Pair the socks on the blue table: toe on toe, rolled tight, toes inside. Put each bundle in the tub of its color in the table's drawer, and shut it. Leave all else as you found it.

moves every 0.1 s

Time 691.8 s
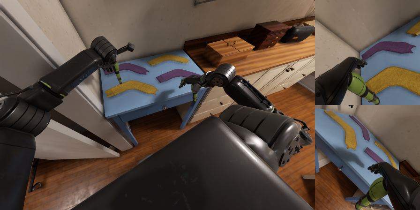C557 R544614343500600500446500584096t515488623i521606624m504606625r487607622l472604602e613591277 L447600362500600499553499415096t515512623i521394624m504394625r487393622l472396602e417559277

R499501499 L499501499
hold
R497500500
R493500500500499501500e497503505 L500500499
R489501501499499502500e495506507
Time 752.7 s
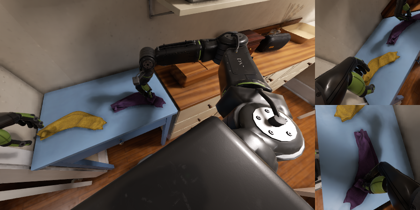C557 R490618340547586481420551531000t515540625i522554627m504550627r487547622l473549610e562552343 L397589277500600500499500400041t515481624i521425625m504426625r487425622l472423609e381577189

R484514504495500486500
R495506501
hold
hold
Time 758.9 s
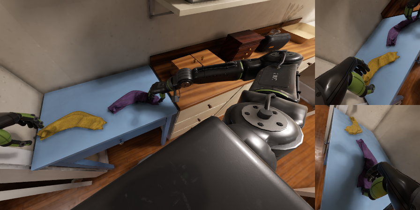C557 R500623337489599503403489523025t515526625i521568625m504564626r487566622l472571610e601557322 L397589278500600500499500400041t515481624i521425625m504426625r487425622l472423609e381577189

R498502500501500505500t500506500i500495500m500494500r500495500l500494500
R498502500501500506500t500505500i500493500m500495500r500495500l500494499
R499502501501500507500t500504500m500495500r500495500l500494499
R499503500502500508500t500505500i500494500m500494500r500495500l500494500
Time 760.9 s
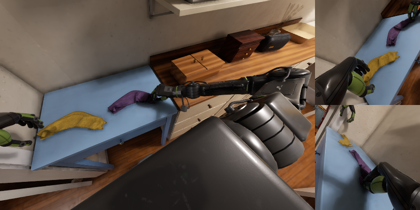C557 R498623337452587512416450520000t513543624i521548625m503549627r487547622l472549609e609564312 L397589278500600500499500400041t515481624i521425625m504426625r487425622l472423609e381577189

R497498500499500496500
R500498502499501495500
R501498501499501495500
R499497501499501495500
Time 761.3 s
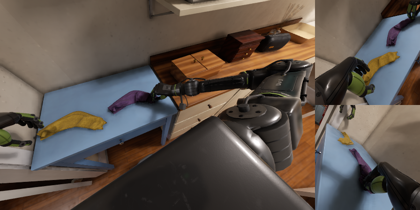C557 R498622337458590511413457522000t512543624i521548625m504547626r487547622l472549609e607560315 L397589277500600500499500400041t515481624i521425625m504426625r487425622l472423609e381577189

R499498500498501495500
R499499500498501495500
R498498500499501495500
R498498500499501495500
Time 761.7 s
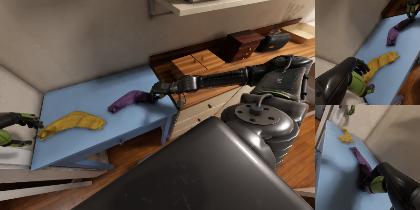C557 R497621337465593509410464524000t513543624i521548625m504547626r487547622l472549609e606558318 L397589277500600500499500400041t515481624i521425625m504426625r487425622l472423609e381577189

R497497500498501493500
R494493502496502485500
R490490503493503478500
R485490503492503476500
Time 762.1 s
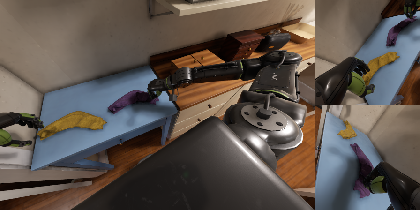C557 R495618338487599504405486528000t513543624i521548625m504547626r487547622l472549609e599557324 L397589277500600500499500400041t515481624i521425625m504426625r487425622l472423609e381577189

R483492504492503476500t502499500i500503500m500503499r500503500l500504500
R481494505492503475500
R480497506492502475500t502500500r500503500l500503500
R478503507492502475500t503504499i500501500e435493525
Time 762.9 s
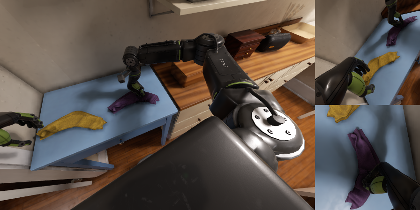C557 R480620343556580480424560526000t513541625i521548625m504550626r487551622l472553609e546555344 L397589277500600500499500400041t515481624i521425625m504426625r487425622l472423609e382577189

Rt503513495i499494497m500493498r500496500l500496500e491499500
R502502500501500500500t504520493i499490496m501492497
hold
hold
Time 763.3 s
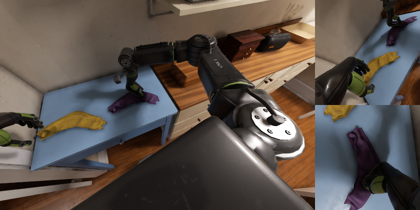C557 R479621344559578480426562526000t513542624i523545624m505549626r487547622l472549609e543555344 L397589277500600500499500400041t515481624i521425625m504426625r487425622l472423609e381577189

Rt504518493i497493497
hold
hold
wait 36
R506490498504502510500
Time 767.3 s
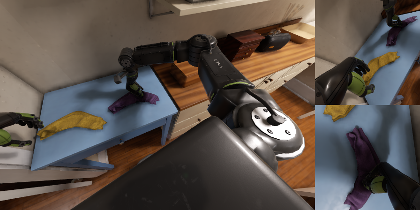C557 R479621344558579480426562526000t513543624i521547625m505549626r487547622l472549609e544555344 L397589277500600500499500400041t515481624i521425625m504426625r487425622l472423609e381577189

R512481497508503520500t504511495i499497498m500498497r500504500l499504500
R520483495509504523500t503497499i500509501m499509501r500511500l499510501
R526491494509504523500t503487500i500517501m499512500r500514500l500516500
R532497493510504523500t502485501i500513500m500515500r500515500l501516500
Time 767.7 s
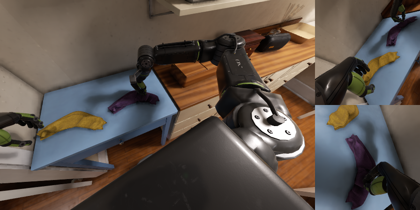C557 R485615342529595489412531537001t514539624i521554625m504556626r487556622l471558610e569554341 L397589277500600500499500400041t515481624i521425625m504426625r487425622l472423609e381577188

R534501492510505522500t501488501i500512500m500510499r500509500l501510499
R530507493508504518500r500506500
R524512494506503513500
R514516496503501507500l500501500
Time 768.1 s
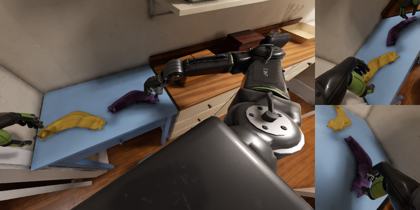C557 R497617340501600500410500544023t515528624i521566625m504566625r487566622l472568609e594557328 L397589278500600500499500400041t515481624i521425625m504426625r487425622l472423609e381577189

R506517498
R502515500
R500512500
R500507499
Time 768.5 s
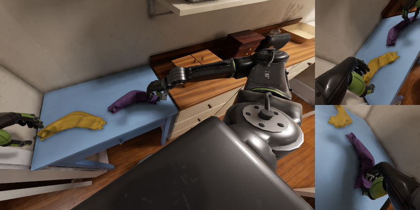C557 R498623339499600501410498544024t515527625i521566625m504566625r487567622l472569609e595558327 L397589277500600500499500400041t515481624i521425625m504426625r487425622l472423609e381577189

hold
hold
R500502500t500506500i500495500m500495500r500495500l500495500
R499502501
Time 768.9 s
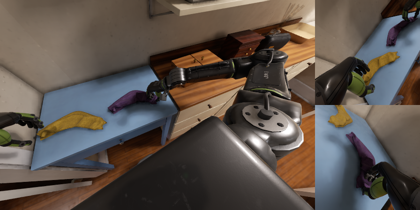C557 R498624339499600501410498544019t515530625i521564626m504564625r487564622l472566609e595559327 L397589278500600500499500400041t515481624i521425625m504426625r487425622l472423609e381577189

R498502501i500495500m500495500r500494500l500495500
R497502501t500505500i500494500m500495500r500494500l500495500
R497502501t500505500i500495500m500495500r500494500l500495500
R497502501t500505500i500495500m500495500r500494500l501495500
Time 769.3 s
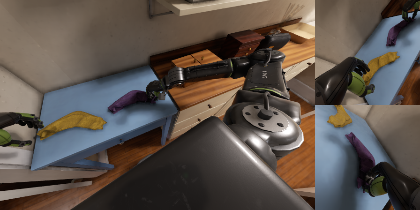C557 R496624340499600501410498544007t515536625i521557626m504557625r487557622l472560609e594559328 L397589278500600500499500400041t515481624i521425625m504426625r487425622l472423609e381577189

R498502501t500505500i500494500m500495500r500494500l501495500
R498502501t500505500i500495500m500495500r500494500l500495500
R498503501t500506500i500494500m500495500r500494500l500495500
Rt500508499i500494499m500494500r500494500l500495500
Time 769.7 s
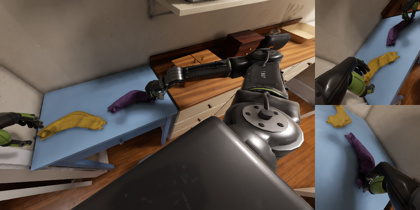C557 R495624340499600501410498544000t515537626i521552626m504552626r487550622l472554609e593559329 L397589278500600500499500400041t515481624i521425625m504426625r487425622l472423609e381577189

R500503500t500504498i500494498m500494499l500495500
R500503500t500510497m500498498l500496500
Rt501517495i499491497m500497498
Rt502524492i498489496m501495497
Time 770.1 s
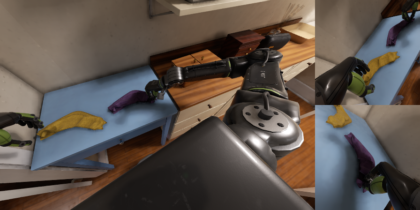C557 R495624340499600501410498544000t515538626i522552626m504551626r487547622l472549609e593559329 L397589278500600500499500400041t515481624i521425625m504426625r487425622l472423609e381577189

Rt502524491i498487495
hold
R500502500
R499495501500499500500
R496486502500496500500
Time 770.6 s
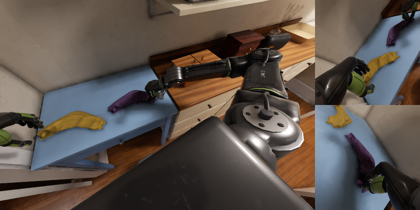C557 R495623340499600501410498543000t515538626i521552626m504551625r487546622l472549609e593559329 L397589277500600500499500400041t515481624i521425625m504426625r487425622l472423609e381577189

R492484503498495495500
R488487504495495489500
R484491505493496484500
R482496505491497480500
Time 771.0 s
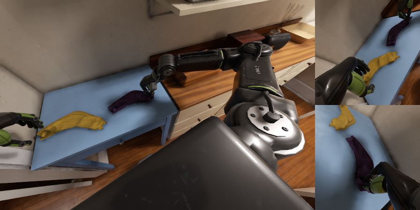C557 R491617342514599495408515536000t515538626i521552626m504550625r487546622l472549609e582556335 L397589277500600500499500400041t515481624i521425625m504426625r487425622l472423609e381577189

R481501505491497478500
R481506505491497478500
R480511506492499477500
R479515506492500478500e436500507
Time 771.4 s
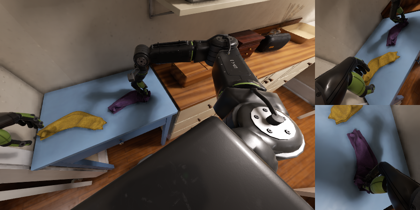C557 R484618345547587483418550529000t515538626i521552626m504550625r487546622l472549609e556555343 L397589277500600500499500400041t515481624i521425625m504426625r487425622l472423609e381577189

R485511504495500486500e457500502
R495504502499500495500e484500500
R502502500e499500500
hold
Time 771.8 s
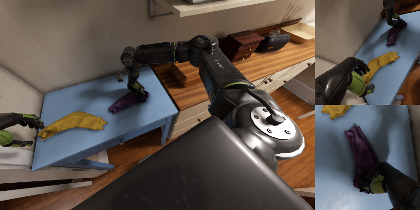C557 R480621346558579479426562526000t515538626i521552626m504550625r487546622l472549609e545556344 L397590277500600500499500400041t515481624i521425625m504426625r487425622l472423609e382577188

hold
hold
hold
R500501500501500502500
R499502500502500504500t502515494i499493497m500500498r500505500l499504501
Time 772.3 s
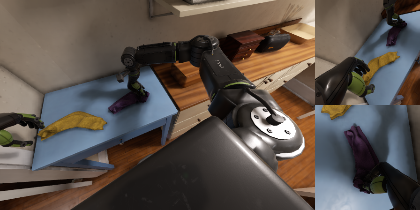C557 R480622346557580480425560527000t515538626i521552626m504550625r487546622l472549609e546556344 L397590277500600500499500400041t515481624i521425625m504426625r487425622l472423609e382577188

R499502500503500508500t501500498i500506500m499510500r500510500l499511501
R500500500504500512500t501489499i500511499m500516500r499518500l499518501
R499499501506500516500t501487499i500518499m500515500r500513500l500518500
R498499501507500520500t500487500i500511498m500511501r501509499l501510499
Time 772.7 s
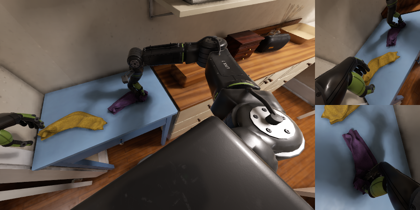C557 R479622346542590485416545530016t515531624i521559625m504564625r487562622l471566611e554557343 L397590277500600500499500400041t515481624i521425625m504426625r487425622l472423609e382577188

R497498502508500523500t500494500i500513499m500507501r501507500l501505499
R495498503509500524500t500499500i500509500m500505501
R491499503509500524500i500504500m500501500
R488500504508500522500i500498501m500499500r500501500
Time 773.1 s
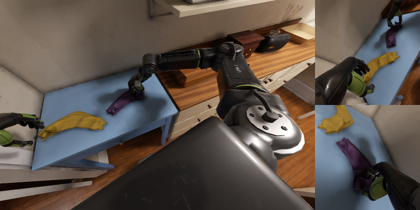C557 R474621348508600497406508533032t515525624i521572625m504571625r488569622l472571610e569561340 L397590277500600500499500400041t515481624i521425625m504426625r487425622l472423609e381577188

R486500505506500518500m500498500
R485499505505500514500
R487494504503500509500m500499500
R491489503502500506500
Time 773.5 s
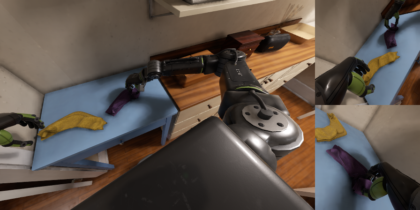C557 R467620350486599504407485533029t515525624i521569626m504569625r488569622l472571610e572565338 L397590277500600500499500400041t515481624i521425625m504426625r487425622l472423609e382577188

R502480500502500505500e509491499
R515475495502500506500
R529483489502500505500
R538493486501500503500
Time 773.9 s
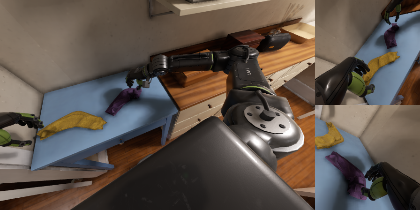C557 R472610349478597508408477532029t515525624i521569626m504568625r488569622l472571610e581561335 L397589277500600500499500400041t515481624i521425625m504426625r487425622l472423609e381577189

R542499485501500502500
R539499486
R523500491500500501500
R507501497
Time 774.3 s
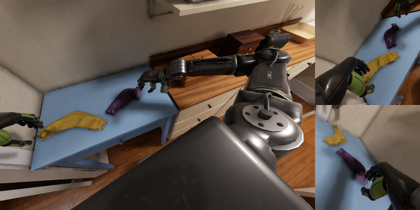C557 R487609343475596509409473532029t515525624i521569626m504568625r488569622l472571610e596558326 L397589278500600500499500400041t515481624i521425625m504426625r487425622l472423609e381577189

hold
hold
hold
R501501499e500504499
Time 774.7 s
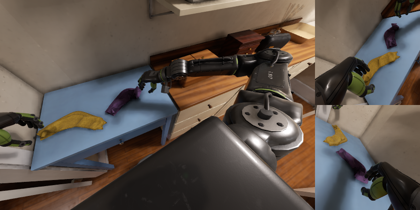C557 R487609343475596509409474532029t515525624i521569626m504568625r488569622l472571610e597558326 L397589277500600500499500400041t515481624i521425625m504426625r487425622l472423609e381577189

Re500508498
Re501512497
Re500513497
Re500516496
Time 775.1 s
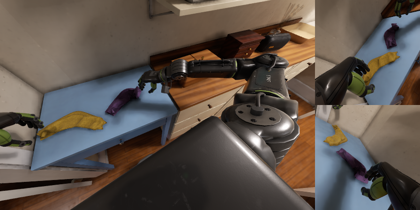C557 R487609343475597508409474532029t515525624i521569626m504568625r488569622l472571610e597562325 L397589277500600500499500400041t515481624i521425625m504426625r487425622l472423609e381577189

Re500516496
Re500515496
Re499515496
Re498517495
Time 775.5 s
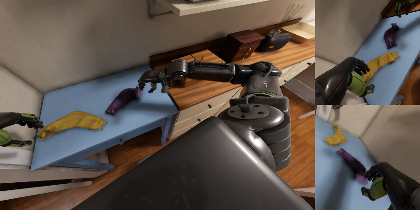C557 R487609343475596508409474532029t515525624i521569626m504568625r488569622l472571610e597569323 L397589277500600500499500400041t515481624i521425625m504426625r487425622l472423609e381577189

Re498519494
Re497521494
R501502500500500499500e496523493
Re494525492
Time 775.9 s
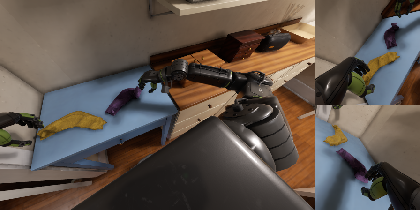C557 R487609343475597508409474532029t515525624i521569626m504568625r488569622l472571610e596579320 L397589277500600500499500400041t515481624i521425625m504426625r487425622l472423609e381577189

Re493526491
Re494520493
hold
hold
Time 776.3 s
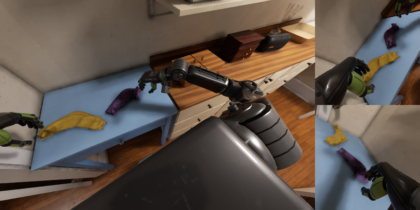C557 R487609343476597508409474532029t515525624i521569626m504568625r488569622l472571610e594586317 L397589277500600500499500400041t515481624i521425625m504426625r487425622l472423609e381577189

R489505503502492510500t500498500i500502500m500502500r500502500l500502500
R478510507505485520500t500493500i500507500m500507500r500507500l500507500
R478515509505486521500i500506500
R482517509504490517500
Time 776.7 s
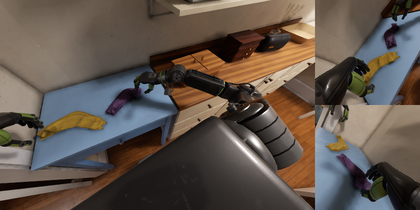C557 R479612346454588507413453515039t515520624i521574626m504574625r488575622l472577610e593590316 L397589277500600500499500400041t515481624i521425625m504426625r487425622l472423609e381577188

R488521506503494511500
R493522503502497505500
R497515500
hold
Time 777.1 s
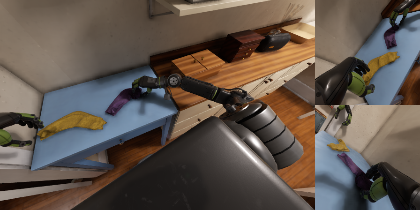C557 R475619347445583506417444509042t515519624i521575626m504575625r488576622l472578610e590595314 L397589277500600500499500400041t515481624i521425625m504426625r487425622l472423609e381577188

R500501500
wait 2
R500502500t500506500i500494500m500495500r500495500l501496500
hold
R500503499i500494500m500495500r500495500l500496500
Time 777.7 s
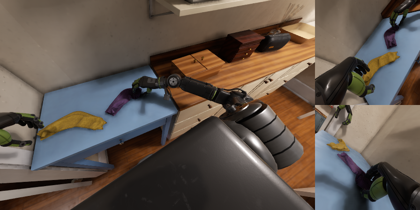C557 R475620347445583506417444509034t515523624i521571626m504572625r488572622l473575610e590595314 L397589277500600500499500400041t515481624i521425625m504426625r487425622l472423609e381577188

Rt500504500i500494500m500495500r500495500l500496500
R500503500t500504500i500494500m500495500r500495500l500496500
Rt500504500i500494500m500495500r500495500l500496500
R499503500t500504500i500494500m500495500r500495500l500495500
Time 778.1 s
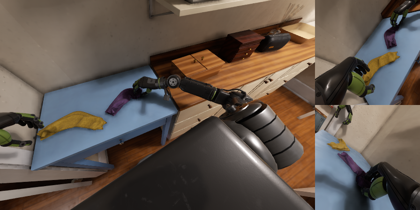C557 R475621347445583506417444509023t515527624i521564626m504566625r488566622l472570610e590596313 L397589277500600500499500400041t515481624i521425625m504426625r487425622l472423609e381577189

Rt500504500i500494500m500495500r500495500l500495500
R500503500t500504500i500494500m500495500r500494500l500494500
Rt500504500i500493500m500494500r500494500l500494500
R500503499t500505500i500493500m500494500r500494500l500494500
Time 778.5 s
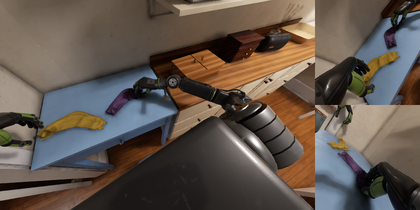C557 R474621347445583506417444509012t515531625i521557626m504559626r488559622l472563610e589596313 L397589277500600500499500400041t515481624i521425625m504426625r487425622l472423609e381577189

Rt500505500i500492499m500494500r500494500l500494500
R499503500t500505500i500492498m500494500r500494500l500494500
Rt500506500m500494500r500494500l500494500
R499504500t500502499i500496499m500493499r500494499l500494500
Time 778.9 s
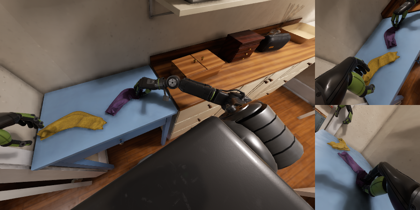C557 R474622348444583506418444509004t515534625i522552626m504553627r488552622l472556610e589597313 L397589278500600500499500400041t515481624i521425625m504426625r487425622l472423609e381577189

Rt500504499m500495499r500495499l500493499
R499504500t500509498i499493498m500497498
R498503500500499499500t501514496i499491497m500496497r500498500
R496499499499497491500t501517495i499490496
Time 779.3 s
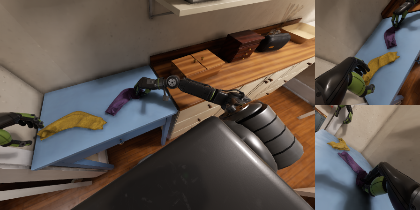C557 R473622348445583506417445509003t515534625i522552626m504552626r487548621l472549609e588597314 L397589278500600500499500400041t515481624i521425625m504426625r487425622l472423609e381577189

R493495499498495481500
R492492501498494477500
R492491501499494476500
R491492501500494476500m501495498
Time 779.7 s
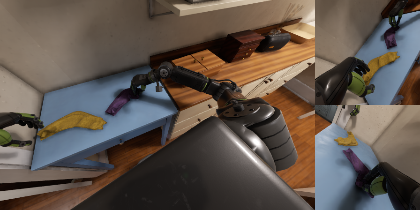C557 R471619347474597501403474502002t515535625i522551626m503552626r487547622l472549609e578591325 L397589277500600500499500400041t515481624i521425625m504426625r487425622l472423609e381577188

R489494501500493477500
R487496500501492477500
R486497499502492477500
R486499498502492477500
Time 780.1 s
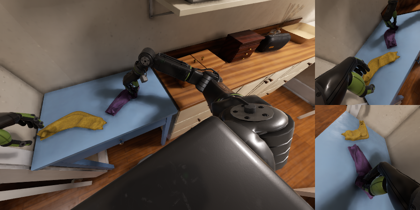C557 R467617348509600502401510490001t515535625i522551626m504551626r487547621l472549609e557585335 L397589277500600500499500400041t515481624i521425625m504426625r487425622l472423609e381577188

R487500497503492477500
R487502496504491478500
R487503495504491478500
R488505493505490479500
